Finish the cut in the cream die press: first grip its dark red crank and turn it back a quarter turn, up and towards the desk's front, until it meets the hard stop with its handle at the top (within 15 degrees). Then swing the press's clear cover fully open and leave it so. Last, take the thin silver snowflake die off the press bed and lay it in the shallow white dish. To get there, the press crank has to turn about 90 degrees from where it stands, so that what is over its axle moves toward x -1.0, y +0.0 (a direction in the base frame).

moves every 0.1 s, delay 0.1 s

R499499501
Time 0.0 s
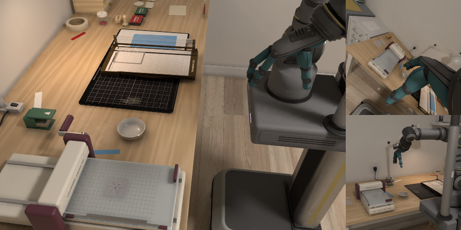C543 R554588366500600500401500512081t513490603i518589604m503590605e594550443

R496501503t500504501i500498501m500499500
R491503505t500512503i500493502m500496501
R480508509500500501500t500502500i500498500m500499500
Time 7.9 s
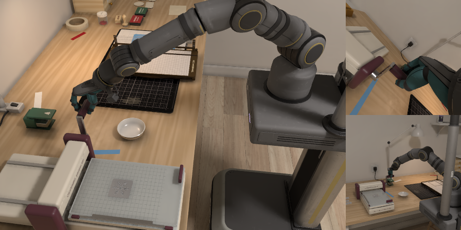C543 R441651415486599502402486511013t513529604i517554605m504554605e546578427

R497497501t500499500i500499499m500500499
Rt500499500i500501500m500501500
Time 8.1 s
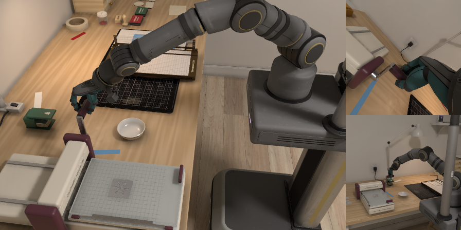C543 R440650415486599502402486511014t513527604i517554605m504554605e545579427

Rt500499500i500502500m500502500
Rt500496500i499506500m500505500
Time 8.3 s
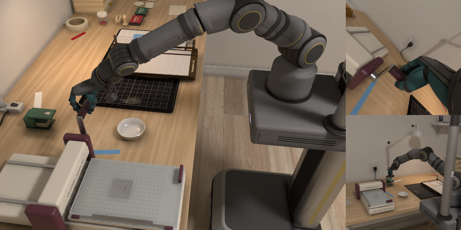C543 R440650415486599502402486511017t513525604i518554605m504555605e545579427

Rt500494500i500505500m500505500
Rt500494500
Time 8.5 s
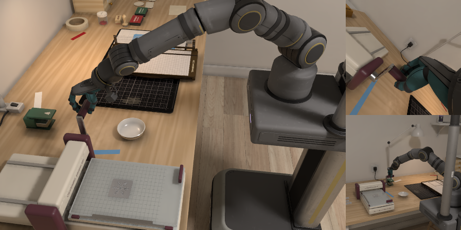C543 R440650415486599502402486511021t513523604i517556605m504557605e545579427

Rt500497500
Ri500501500
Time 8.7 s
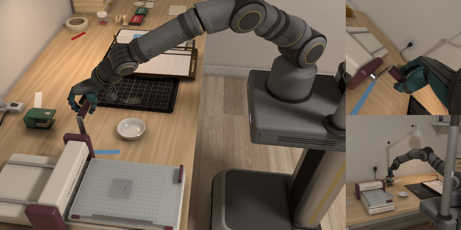C543 R440650415486599502402486511028t513519604i517560605m504560605e545579427

R500501502
hold
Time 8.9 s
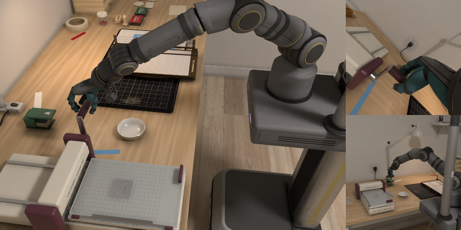C543 R440650415486599502402486511029t513518604i517560605m504560605e545579427

hold
hold
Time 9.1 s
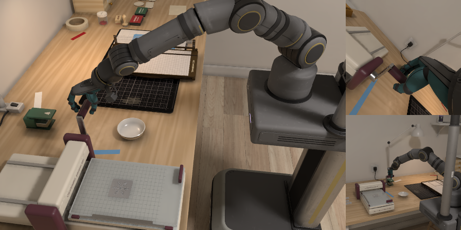C543 R440650415486599502402486511030t513518604i517560605m504560605e545579427

R501495501t500497500i500503500m500504500
R502491500
R504484498t500493500i500507500m500507500
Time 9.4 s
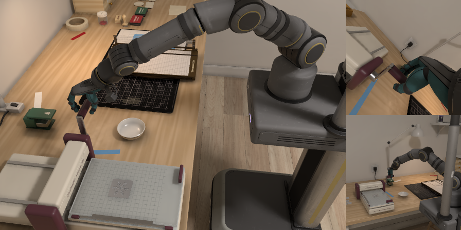C543 R440650415486599502402486511031t513518604i517561605m504561605e545579427

R506480494500500499500t500497500i500502500m500502500
R511479486499500498500t500494500i500506500m500505500
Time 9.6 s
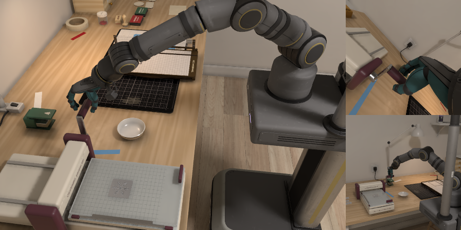C543 R440648415486599502402486511037t513515604i517564605m504565605e546578427

R516483476499500496500t500498500i500502500m500502500
R522490464498500495500t500495500i500505500m500505500
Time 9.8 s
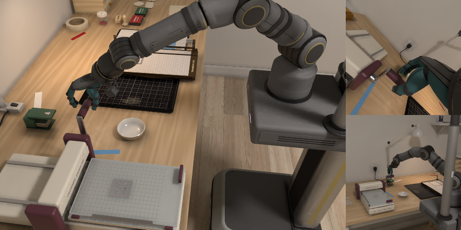C543 R442644413487599501401487511042t512512604i517566605m504566605e547576427

R525497455498500493500t500498500i500502500m500502500
R528504450498500493500t500496500i500503500m500503500
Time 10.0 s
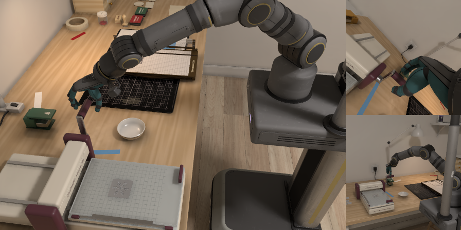C543 R446642407490600501401490511046t512510604i517569605m504569605e549575425

R528509449499500493500
R528515449499500494500
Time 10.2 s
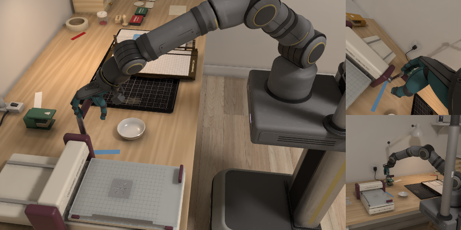C543 R451642399494600499401494512049t512508604i517570605m504570605e551574422

R528520451
R527527453
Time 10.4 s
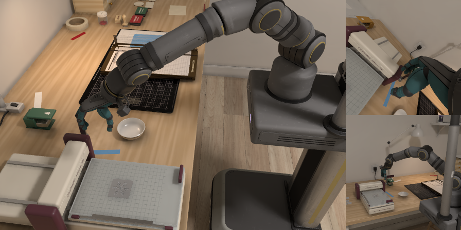C543 R456644389498600499401498512052t512507604i517571605m504571605e553576418

R526530455500500499500
R523530459
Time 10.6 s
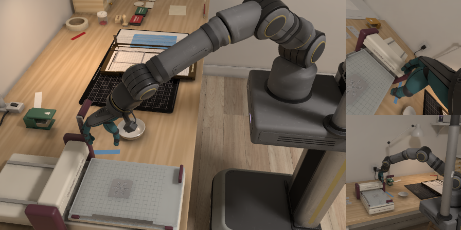C543 R461649381500600499401500512052t512507604i517572605m504572605e555577414

R520526465
R515520474499499500500
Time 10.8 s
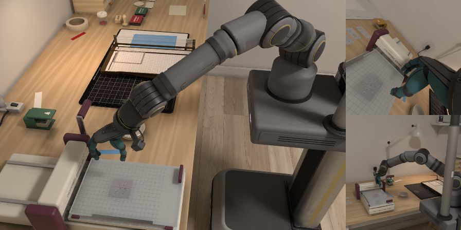C543 R465655373500600499401500512052t512506604i517572605m504572605e556580409

R511514482
hold
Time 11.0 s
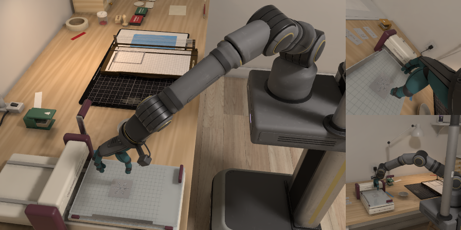C543 R468659367500600499401500512053t512506604i517572605m504572605e557583406

hold
R500500500
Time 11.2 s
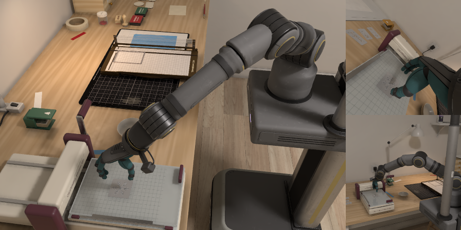C543 R470661365500600498401500511053t512506604i517572605m504572605e558584405

hold
hold
R500505501
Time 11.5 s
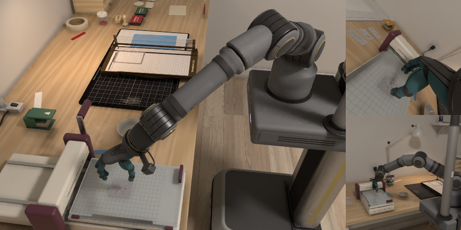C543 R470661365500600498401500511053t512506604i517572605m504572605e558584405

R500512501500501500500
R500520501
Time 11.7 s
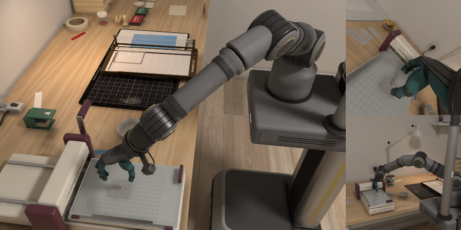C543 R470662365500600498401500511053t512506604i517572605m504572605e558584405

R500523500
R500522500
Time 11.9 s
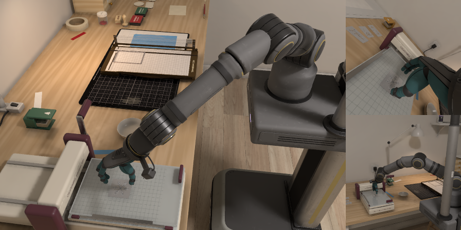C543 R470666365500600498401500512053t512506604i517572605m504572605e557586404

R500518500
R500514501
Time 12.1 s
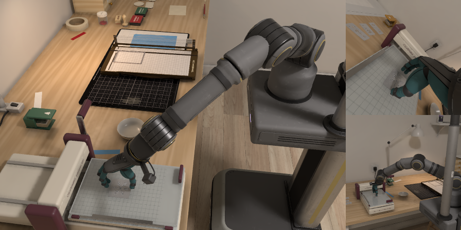C543 R470670365500600498401500512053t512506604i517572605m504572605e557588403

R500509501
R501507501
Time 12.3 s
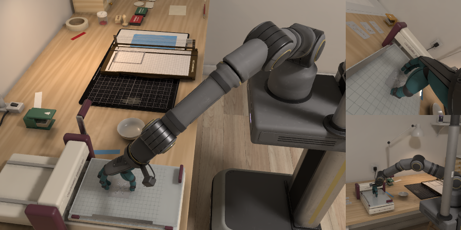C543 R470671365500600498401500512052t512506604i517572605m504571605e556590403

Rt500504500i500497500m500498500
Rt500510500i500491500m500492500
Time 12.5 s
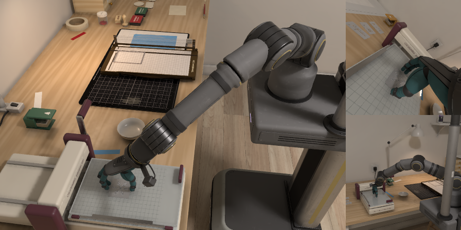C543 R470671365499600498401500512052t512506604i517572605m504571605e556590402

Rt500513500i500488500m500489501
Ri500489500m500489501
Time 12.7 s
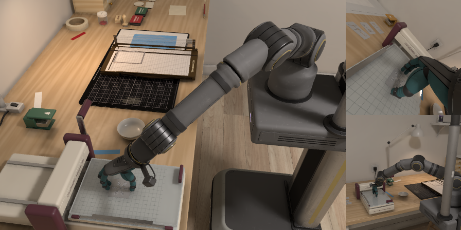C543 R470671364500600498401500512047t512508604i517568605m504567605e556590402

Rt501502500i501500500m500501500
Rt501505500i500501500m500501500
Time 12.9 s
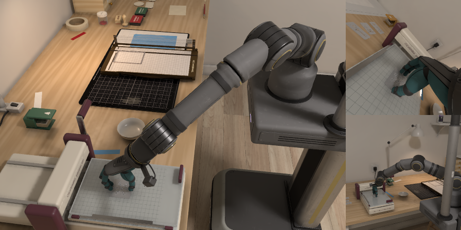C543 R470671364500600498401500512041t512511604i518563605m504565605e556590403

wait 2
R500506502
R500504502
R500500502
R500494502
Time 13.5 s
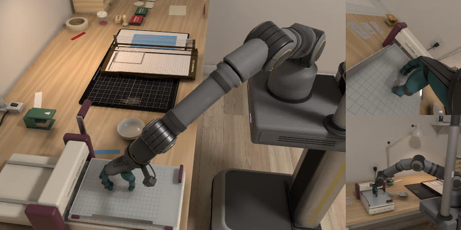C543 R470671364500600498401500512041t512511605i518563605m504565605e556590403

R501486504500502499500
R503479507500503500500
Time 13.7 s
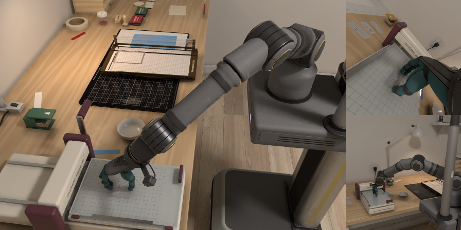C543 R470670365500600498401500512040t512512605i518564605m504566605e556589403

R507478514500506500500
R511482522500510500500
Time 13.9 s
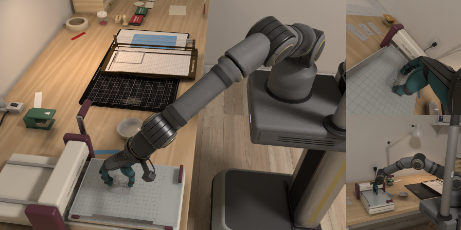C543 R471666366500600498401501514040t512512605i518564605m504566605e557587403

R515489532500515500500
R519495539500518500500
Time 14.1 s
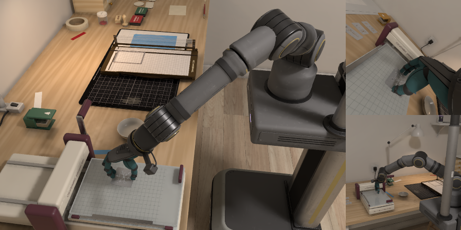C543 R473663370500600498402501521040t512512605i518564605m504566605e559583404

R522500544500520499500
R524501546501521499500
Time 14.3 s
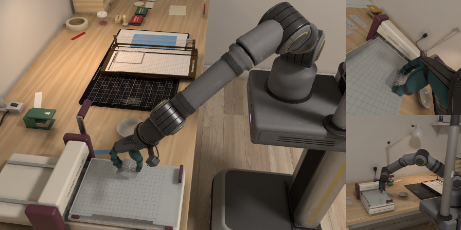C543 R476663377500600498405500531040t512512605i518564605m504566605e563580404

R524502547501522499500
R523504546501522500500
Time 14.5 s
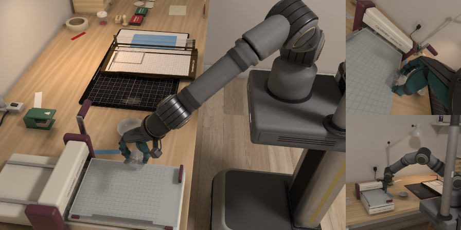C543 R480663385500600498410501543040t512512605i518564605m504566605e566576404

R522508545500522500500
R522514544500522500500
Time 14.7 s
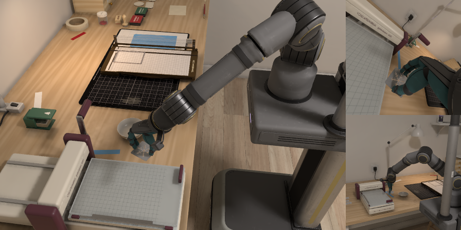C543 R484664393499600498417501555040t512512605i518564605m504566605e569574405

R521522542500522499500
R520529540501521499500
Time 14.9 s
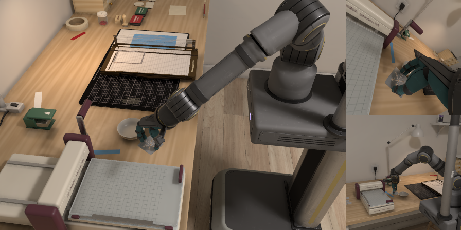C543 R488667401499600498425501566040t512512605i518564605m504566605e571573404

R517535534501518500500
R514537529501515500500
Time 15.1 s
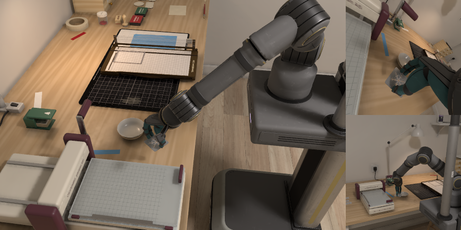C543 R492672407499600498434501575040t512512605i518564605m504566605e571574403

R510535521500511500500
R507532515500508500500
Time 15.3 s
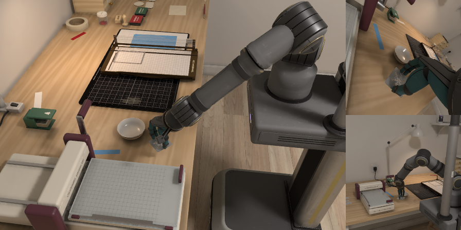C543 R494679412499600499441500580040t512512605i518564605m504566605e570578401

R504525508
R502519504
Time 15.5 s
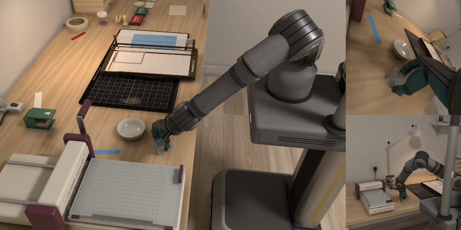C543 R495684414499600499444500583040t512512605i518564605m504566605e568581399

R500512501
R500507501
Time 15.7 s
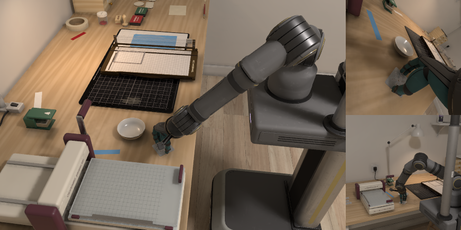C543 R495688415499600499445500583040t512512605i518564605m504566605e567584398

Rt500501500i500501500m500501500
R500501501t500498500i500504500m500502500
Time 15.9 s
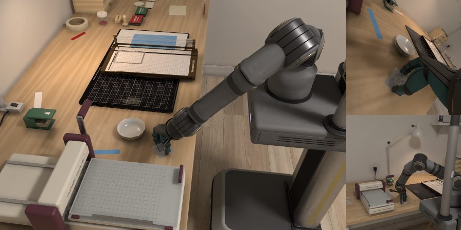C543 R495689415499600499445500583040t512512605i518564605m504566605e567585398

Rt500496500i500505500m500504500
Ri500505500
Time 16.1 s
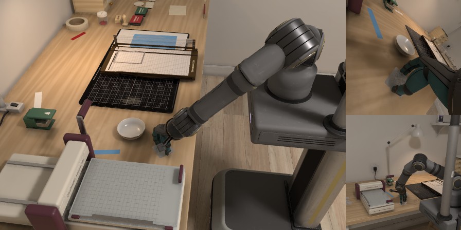C543 R495689415499600499445500583042t512512605i518567605m504567605e567585398

Rm500504500
Ri500501500
hold
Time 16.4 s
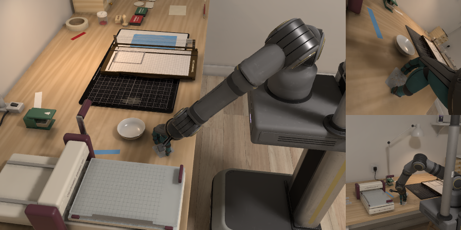C543 R495689415499600499445500583049t512509605i518570605m504570605e567585398

Rm500502500
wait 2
R500496501
R500492500t500501500i500499500m500498501
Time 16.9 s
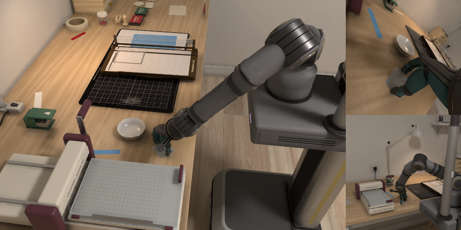C543 R495689415499600499445500583050t512509605i518570605m504571605e567585398

R500484499499498500500t501503500i500498500m500499500
R501477498499496499500t501505500i500497500m500498500
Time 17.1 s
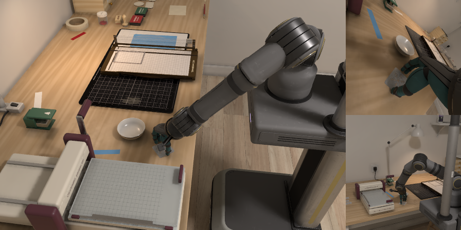C543 R495688415499600499445500583050t512509605i518570605m504571605e567584398

R502470495499492499500t500499500i500500499
R503465492500489500500t500503500i500497500m500497500
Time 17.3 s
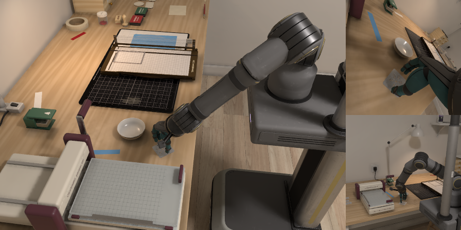C543 R496684414499600498443501582046t513511605i518568605m504570605e568582399

R504462488500484500500t500501500i500498500m500498500
R506462485499481500500m500499500
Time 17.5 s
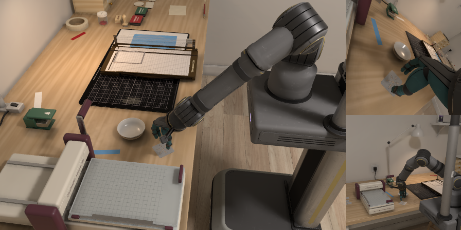C543 R496678413499600498438501579045t513511605i518568605m504569605e571577401

R507464483499479500500t500505499i500496500m500498500
R508468480499479500500t500504500m500495500
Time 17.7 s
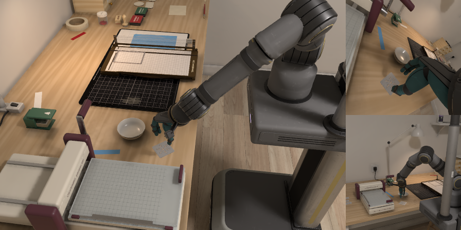C543 R497672410499600498430501571042t513512605i518566605m504568605e575571404

R509474475499479500500
R511481469499479499500t500502500i500498500m500499500
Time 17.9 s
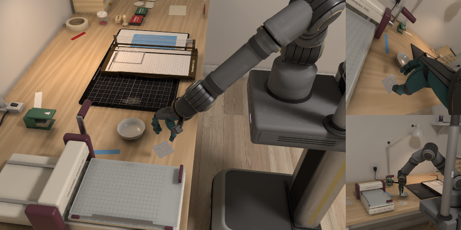C543 R499666407500600497421502561037t513515604i518564605m504566605e579567408

R513487465499479499500t500505499i500496499m500499499
R514492461498479499500t500504500i500496500m500495500
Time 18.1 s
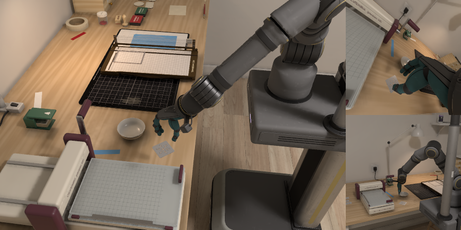C543 R500662402500600496414502550034t513516605i518563605m504564605e581563410

R515495460498479500500m500495500
R515496461498479500500
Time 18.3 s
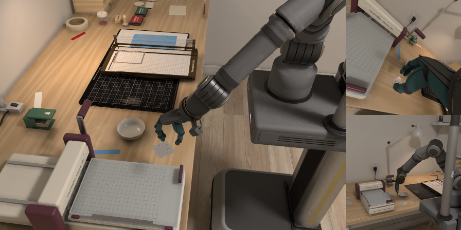C543 R503660395501600496408503539029t513519604i517560605m504563605e583562412

R513498466499482500500t500503500i500498500m499500500
R510500472499485500500t499500500i501500500m500499500
